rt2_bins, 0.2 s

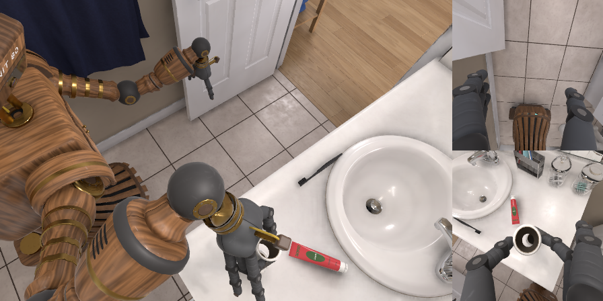R 350 -641 1105, 30 -48 -82, -86 -50 -2, 42, tips 0 -31 145, 23 85 143, 0 28 146, -23 89 140. L 679 81 608, 0 0 -100, 0 -100 0, 126, tips 0 76 145, 23 -74 147, 0 -74 147, -23 -74 147. Camera 230 -632 1654, 29 32 -90, 81 -59 5

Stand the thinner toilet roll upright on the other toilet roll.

0 124 122 126 130 131 128 201 128 128 128 128 129 127 128 128 128 128 128 128 128 128 128 128 128 128 0 128 128 128 128 128 128 128 128 128 128 128 128
